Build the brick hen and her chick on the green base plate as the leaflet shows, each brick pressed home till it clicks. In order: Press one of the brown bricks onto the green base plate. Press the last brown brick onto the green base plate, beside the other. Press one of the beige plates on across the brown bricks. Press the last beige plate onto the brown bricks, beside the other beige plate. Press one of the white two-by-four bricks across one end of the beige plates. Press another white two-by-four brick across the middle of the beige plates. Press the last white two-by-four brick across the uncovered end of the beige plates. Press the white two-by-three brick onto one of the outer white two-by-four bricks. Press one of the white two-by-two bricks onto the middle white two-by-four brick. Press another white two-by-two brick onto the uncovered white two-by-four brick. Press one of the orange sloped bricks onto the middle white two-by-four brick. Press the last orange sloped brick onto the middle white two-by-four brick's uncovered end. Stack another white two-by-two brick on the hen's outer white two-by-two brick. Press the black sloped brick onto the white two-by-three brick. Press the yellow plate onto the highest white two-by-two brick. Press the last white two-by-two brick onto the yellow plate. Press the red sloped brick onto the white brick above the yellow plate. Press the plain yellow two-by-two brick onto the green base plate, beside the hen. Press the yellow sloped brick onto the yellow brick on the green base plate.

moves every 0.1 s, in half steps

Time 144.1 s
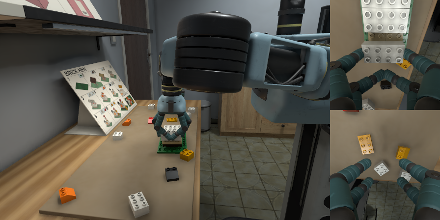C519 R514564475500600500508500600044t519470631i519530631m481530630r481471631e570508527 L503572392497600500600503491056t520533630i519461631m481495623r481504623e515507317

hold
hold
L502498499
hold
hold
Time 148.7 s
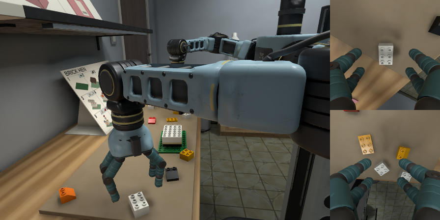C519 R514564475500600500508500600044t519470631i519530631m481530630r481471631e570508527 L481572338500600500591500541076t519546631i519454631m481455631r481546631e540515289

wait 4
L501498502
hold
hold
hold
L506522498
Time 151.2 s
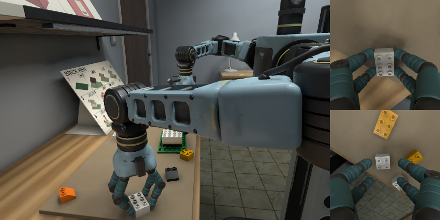C519 R523572472500600500449500586041t519472631i519529631m481529631r481471631e575511529 L482583338500600500591500541029t519521631i519476632m481478631r481523632e540517289

L501496502t500492497i500514495m500513496r500486495
L501478502t500477490i500537482m500535482r500464482
L503458505500502500500t500466479i500550464m500548464r500451464
L512442526500506500500t500468482i500547468m500546467r500454468
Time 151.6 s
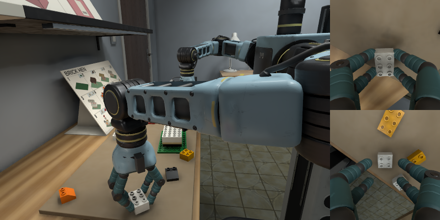C519 R524572472500600500446500584041t519472631i519529631m481529631r481471631e575511529 L482580338500600500591500541025t519519630i519478631m481480631r481521631e540516289

L522436550500512500500t500470483i500546469m500545469r500456470
L531438583500518500500t500471485i500545470r500457471
L540446608500526500500e456470532
L546460623498532501500m500544469e443466545
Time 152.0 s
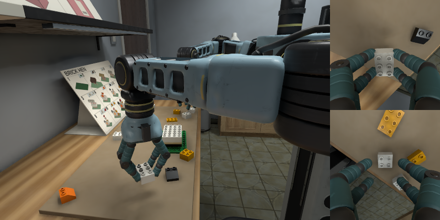C519 R524572472500600500446500584041t519472631i519529631m481529631r481471631e575511529 L486569350500600500595500532024t519518630i519478631m481480631r481520630e536513292

L549470631499536503500e437464557
L550480633501538502500e433468566
L550486633503538501500
L550494625502534499500
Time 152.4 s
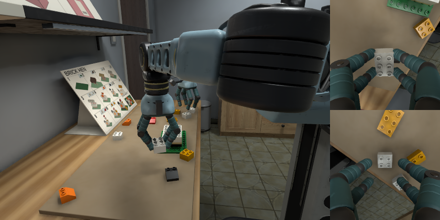C519 R524572472500600500446500584041t519472631i519529631m481529631r481471631e575512529 L494565373498600499599502510024t519518630i519478631m481480631r481520630e524507303

L545500619502530499500
L540508603502524499500
L534512588503518501500
L527512566503512501500e472492559
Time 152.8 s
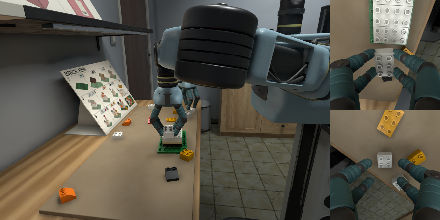C519 R524572472500600500446500584041t519472631i519529631m481529631r481471631e575512529 L501566392498600499600502494024t519518630i519478631m481480631r481520630e515505317

L520512549503508501500
L512508528
hold
hold
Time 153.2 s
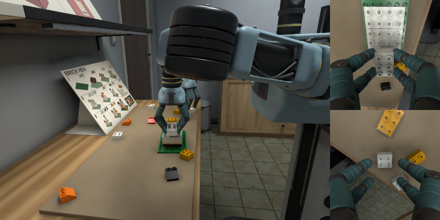C519 R524572472500600500446500584041t519472631i519529631m481529631r481471631e575511529 L503567399498600500600502491024t519518630i519478631m481480631r481520630e512504323

hold
hold
hold
hold
L502500496
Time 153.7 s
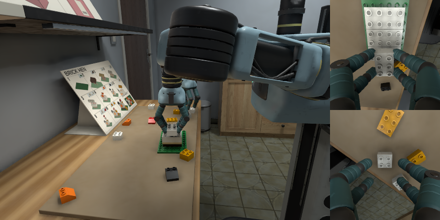C519 R524572472500600500446500584041t519472631i519529631m481529631r481471631e575511529 L503567399498600500600502491024t519518630i519478631m481480631r481520630e512504323

hold
hold
hold
hold
R511510505 L499502498500504500500
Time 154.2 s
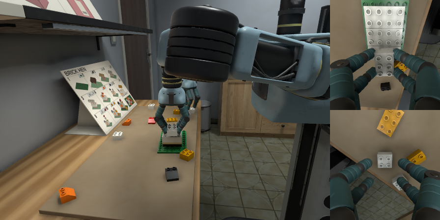C519 R524572472500600500446500584041t519472631i519529631m481529631r481471631e575511529 L503567399498600500600502491024t519518630i519478631m481480631r481520630e512504323

R520522508 L499504498500510500500t499472485r500457472
R521536510500502500500 L499508498
R516544506 L502508499
R509544503 L502508499
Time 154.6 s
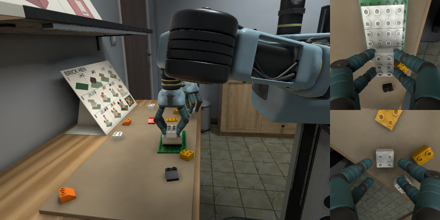C519 R527579474500600500447500585041t519472631i519529631m481529631r481471631e578514530 L503569399498600500599502486024t518519630i519478631m481480631r481520630e512505323

R504538499 L502508499t500471485i500546469m500545468r500457471
R502524499 L502512499
R502510499 L502516499
L502522499
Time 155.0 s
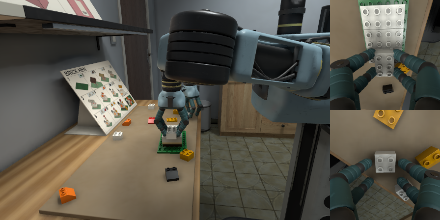C519 R527583474500600500447500585041t519472631i519529631m481529631r481471631e578515530 L503570399498600500599502486024t518519630i519478631m481480631r481520630e512506323

L502524499
L502522499
L502522499499500498500t500470483i500546468r500456469
hold
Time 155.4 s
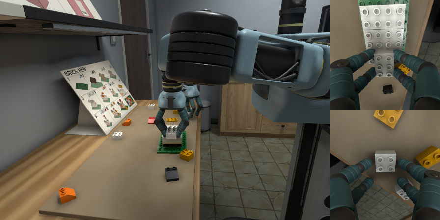C519 R527583474500600500447500585041t519472631i519529631m481529631r481471631e578515530 L503570399498600500599502487024t518518629i519478631m481479631r481520630e512506323

hold
Li500547467m500546467r500455468
Lt500469482i500548466m500547466r500454467
Lt500468482i500548465m500547465r500454466
R497500499
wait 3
R499498498t500506500i500495500m500494500r500505500 L502510499t500475488i500540477m500539477r500462478
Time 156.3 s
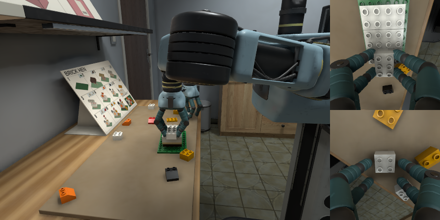C519 R527583474500600500447500585041t519472631i519529631m481529631r481471631e577516530 L503571399497600500599503487024t518518629i519478631m481480631r481520630e512506323

Rt500512500i500489500m500488500r500511500 L502502499t500491497i500515495m500515495r500486495
Rt500512500i500489500m500488500r500511500 L502498499t500501500i500499500m500499500r500501500
R502494499t500505500i500489500m500489500r500511500 L502494499t500503500i500497500m500497500r500503500
R501476497t500508497i500487496m500489496r500510497 L502478499t500504500i500495500m500495500r500504500
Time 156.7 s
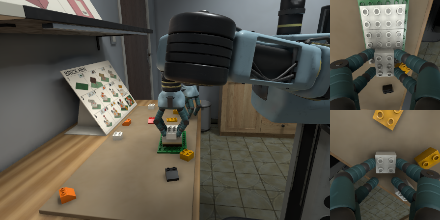C519 R527583474500600500447500585028t519479632i519523632m481518631r481481631e577516530 L503570399498600500599502486029t518521630i519476631m481477631r481523630e512506323

R499454491500498500500t500525487i500462479m500467480r500532481 L496462498500498500500t500509501i500492500m500491500r500509500
R488436464500486500500t500539474i500448457m500455459r500545460 L469458497500482500500t500510501
R477430433501472502500t499540471i500447450m500460460r500540460 L436468494500462500500t500507501i500496500
R461436398501454502500t499541471i500445447m500463462r500538462e398456448 L405484491500432500500m500498500
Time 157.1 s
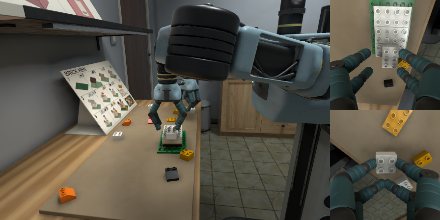C519 R525573469499600500441499581024t519482630i519522631m481504624r481495625e573512528 L498564399498600500600502496045t518530631i519469631m481470631r481530630e512504323

R452448374502440503500i500444446e379454427 L391498488502410499500e494496521
R449462359502430503500e373462407 L391506488502394499500
R447474352502424503500e380474395 L397508489501388502500r500500501
R448486354501426504500e394488391 L402508491499388503500
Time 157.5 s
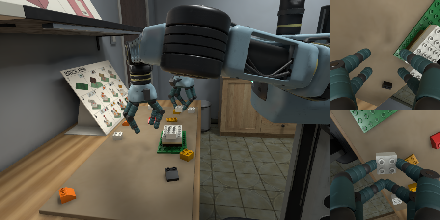C519 R516565446498600502414497552024t518483629i519522631m481504624r481495625e552505513 L479564397501600500585500552046t518531631i519469631m481469631r481531630e511503327

R451496362501430504500e409494385 L403510492499388503500
R457504377499444506500 L403510492501394502500
R463510395498456504500 L406510493501402502500
R471514421498470504500 L413508493499416503500
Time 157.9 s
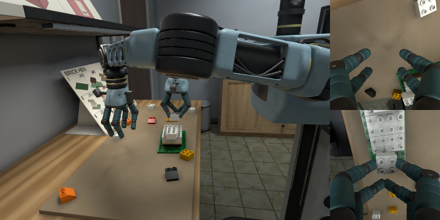C519 R508565424496600502402496518024t518483629i519522631m481504624r481495625e538504494 L462566395501600500537500593046t518531631i519469631m481469631r481531631e508505335

R478514442498482504500 L422508494499430503500
R489510469t501540473 L435504496501452504500
L450502497501468504500
R501502497498498501500 L472500497
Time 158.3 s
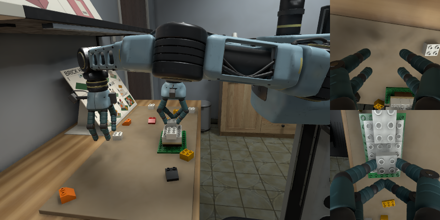C519 R505567416495600501401494510024t518483629i519522631m481504624r481495625e535506487 L450567394501600500503500600046t518531631i519469631m481469631r481531631e507508343

hold
L500500500
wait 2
Ri499444445
hold
R504498502 L502498503
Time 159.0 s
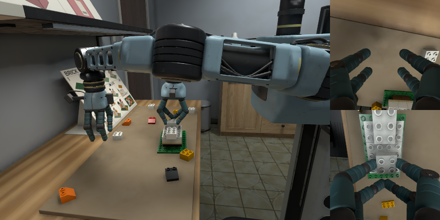C519 R505567416494600500401494509024t519483629i519522631m481504624r481495625e534506487 L448567394500600500501500600046t518531631i519469631m481469631r481531631e507508344

hold
R504500502
R504500502
hold
hold
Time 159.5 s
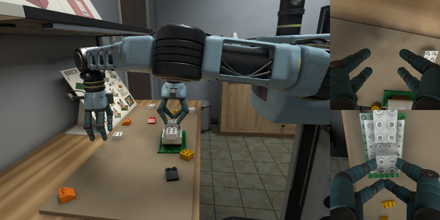C519 R505567416494600500401494509024t519483629i519522631m481504624r481495625e535506488 L448567394500600500501500600046t518531631i519469631m481469631r481531631e507508344

R502500492
R502502484t500539474i499445444
R502504477
R501506480
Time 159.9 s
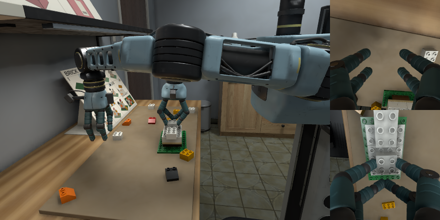C519 R505568414494600500401494509024t519482629i519522631m481504624r481495625e534506486 L448567394500600500501500600046t518531631i519469631m481469631r481531631e507508344

R501506487
R502506496
R503506501
R503508501
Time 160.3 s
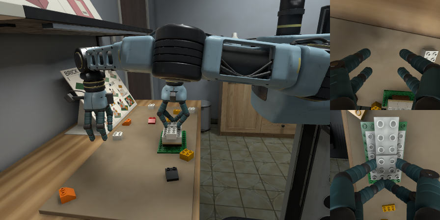C519 R505569413494600500401494509024t519482629i519522631m481504624r481495625e533507484 L448567394500600500501500600046t518531631i519469631m481469631r481531631e507508344

R503512501501500502500
R503518501
R503524501503500501500
R500526500
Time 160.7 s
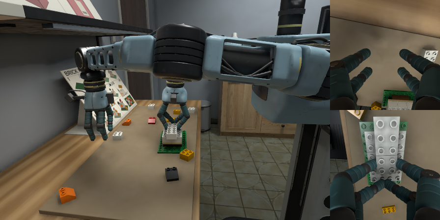C519 R505571412493600500401493509024t518483629i519522631m481504624r481495625e533507484 L448567394499600500501500600046t518531631i519469631m481469631r481531631e507508344

R501520502503500498500t500540472i500444448 L503500501
hold
hold
hold
hold
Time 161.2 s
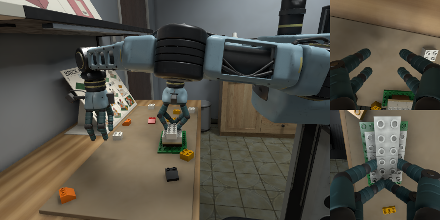C519 R505571412493600500401493509024t518483629i519523631m481504624r481495625e533507484 L448567394499600500501500600046t518531631i519469631m481469631r481531631e507508344

R501510502502500499500t500532481i500450465m500469474r500532473
R503502501t500512496i500480493m500488493r500512493
R503500501t500499500i500501500m500501500r500499500
R503494501502500499500t500497500i500503500m500503500r500497500
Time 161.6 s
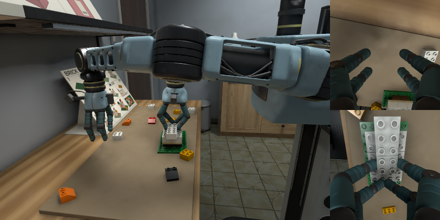C519 R505571412494600500401494509028t518482629i519525631m481505625r481493626e533507484 L448567394500600500501500600046t518531631i519469631m481469631r481531631e507508344

R501476502t500495500i500505500m500504500r500496500
R496458508500506500500t500488501i500510500m500518504r500483503
R481456525502532499500t500486502m500520505r500481505
R466468542502564499500t500492502i500503500m500519505r500482505
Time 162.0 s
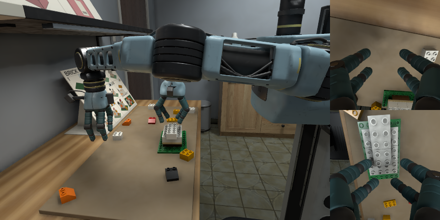C519 R503565415494600501402494519048t518469631i519533631m481521629r481478629e534505485 L448567394500600500501500600046t518531631i519469631m481469631r481531631e507508344

R453484553503596498500t500498501i500499500m500512503r500489503
R452494554503614498500m500507501r500494501
R453498553504624495500i500498500r500496500e503490501
R458498549502626496500m500503500
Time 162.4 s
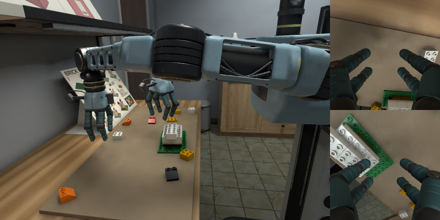C519 R494563424499600505436496577047t518469631i519532631m481530631r481470631e535504486 L448567394500600500501500600046t518531631i519469631m481469631r481531631e507508344

R462500547502626496500
R464502543501626497500
R464502543499626496500
R466502542498626497500 L502500503
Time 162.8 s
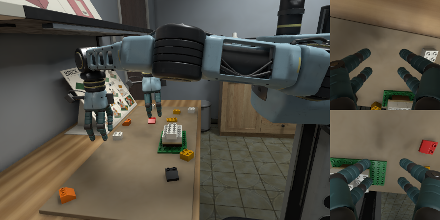C519 R488564432506600503508496600046t518469631i519531631m481531631r481469631e535503487 L448567394500600500501500600046t518531631i519469631m481469631r481531631e507508344

R467502541498626497500 L507500517
R469502540498624497500 L512502536
R469502540496624498500 L516506557
R469502540496626498500e508496516 L518512574
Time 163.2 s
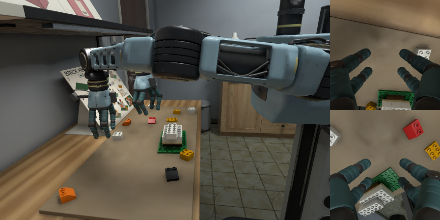C519 R482564438508600496575497566046t518469631i519531631m481531631r481469631e536504490 L449568401500600500501500600046t518531631i519469631m481469631r481531631e506508348

R469502540496626501500 L522518587
R469502540496626501500 L522518591
R469502540497626502500 L522516584
R469502540497626502500 L520514573500500500500
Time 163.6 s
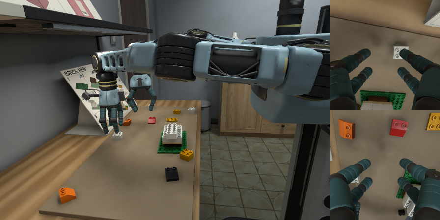C519 R475565445502599489600498495046t518469631i519531631m481531631r481469631e538503494 L453571416500600500501500600046t518531631i519469631m481469631r481531631e507511361

R469502540497626502500 L516508557
R468502538495626503500 L513506542
R466502539496626505500 L508502523
R464502540499626506500
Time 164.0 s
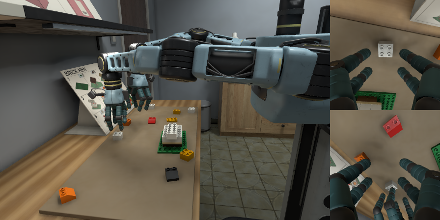C519 R469566453491599489569499427046t518469631i519531631m481531631r481469631e540502497 L454572424500600500501500600046t518531631i519469631m481469631r481531631e509513370

R462502544499622506500e497484488 L503498501
R461502543501616504500
R461500543501604504500
R464502540501588504500
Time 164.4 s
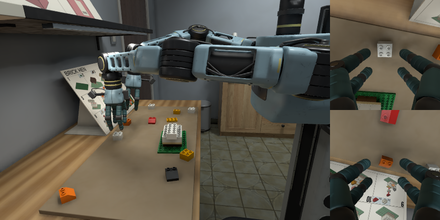C519 R461566461484599498507499400046t518469631i519531631m481531631r481469631e539499494 L454572424500600500501500600046t518531631i519469631m481469631r481531631e509513370

R468500535501566504500
R476500528502546503500
R485500517501526502500
hold
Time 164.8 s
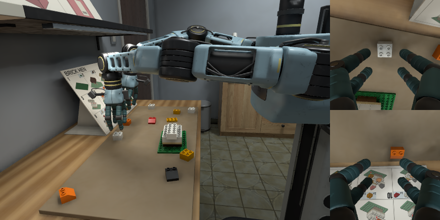C519 R457566465483599503480500402046t518469631i519531631m481531631r481469631e537500491 L454572424500600500501500600046t518531631i519469631m481469631r481531631e509513370

R501498502
hold
hold
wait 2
L504500495
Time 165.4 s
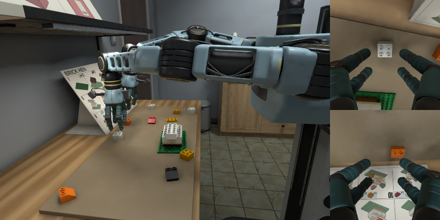C519 R457566466483598503479500402046t518469631i519531631m481531631r481469631e537500491 L454572424500600500501500600046t518531631i519469631m481469631r481531631e509513370

R502498496
L504498495
hold
hold
hold
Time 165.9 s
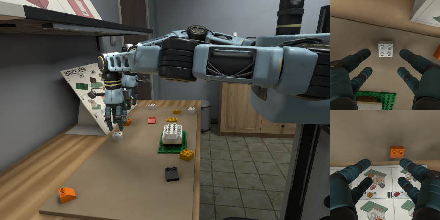C519 R457566465483598503479500402046t518469631i519531631m481531631r481469631e537500491 L454572423500600500501500600046t518531631i519469631m481469631r481531631e509513369

L514510500
L524522501
L523538499
L516544499
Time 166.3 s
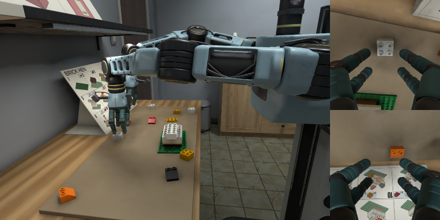C519 R457566465483598503479500402046t518469631i519531631m481531631r481469631e537500491 L457577424500600500501500600046t518531631i519469631m481469631r481531631e508513367

L509544499
L506536498
L503522498
hold
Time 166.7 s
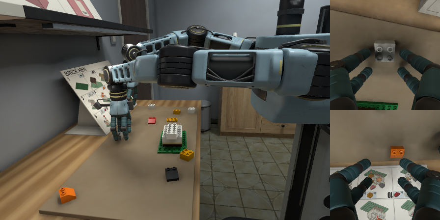C519 R457566465483598503479500402046t518469631i519531631m481531631r481469631e537500491 L457583424500600500501500600046t518531631i519469631m481469631r481531631e508517366

hold
hold
Lt500495500i500506500m500506500r500494500
Lt500488500i500512500m500512500r500488500
Li500512500r500488500
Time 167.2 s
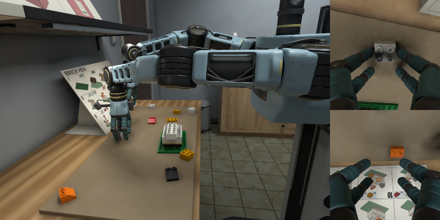C519 R457566465483598503479500402046t518469631i519531631m481531631r481469631e537500491 L457583424500600500501500600032t518524631i519475631m481476631r481525631e508517366

Lt500489500i500512500m500512500r500487500
Lt500493498i500512496m500511497r500487496
Lt500476488i500537479m500533481r500466480
Lt500463475i500552456m500546459r500454458
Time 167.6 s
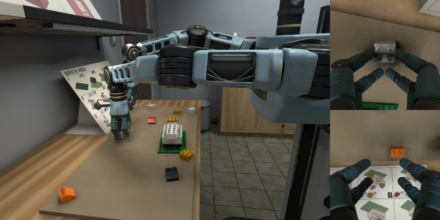C519 R457566465483598503479500402046t518469631i519531631m481531631r481469631e537500491 L457583424500600500501500600025t518520630i519479631m481494626r481505625e508517366

Lt500460472i500553449m500541458r500460458
L504496499t501459472i500555447m500538461r500463461
L511482498t501460473m500538462r500463462
L521466498500496500500
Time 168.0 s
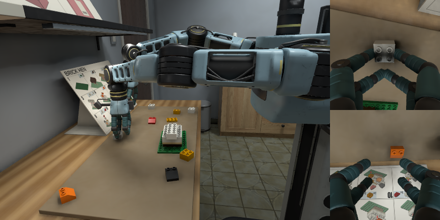C519 R457566465483598503479500402046t518469631i519531631m481531631r481469631e537500491 L458581424500600500501500600024t519519629i519479631m481495625r481504625e508516366

L547454498500476500500
L574450499500450500500
L595450499497422499500e499446455
L603452499496400498500e504444463
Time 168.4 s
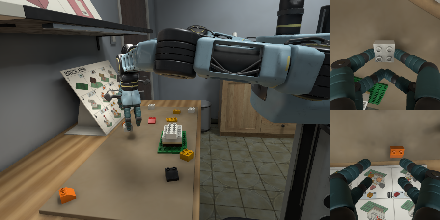C519 R457566465483598503479500402046t518469631i519531631m481531631r481469631e537500491 L470573424499600499469501595024t519519629i519479631m481495625r481504625e507509358

L605458500497388495500e507448474
L604464498497384495500
L603470499497388495500
L600478498498394494500
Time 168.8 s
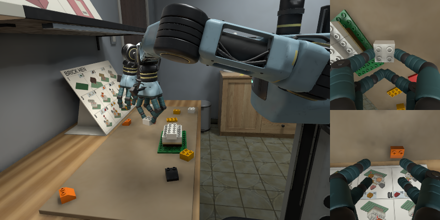C519 R457566465483598503479500402046t518469631i519531631m481531631r481469631e537500491 L488567424502600498416503554024t519519629i519479631m481495625r481504625e508499353

L595488499498408494500
L587496497498424494500
L572504500499446496500
L555510499499464496500
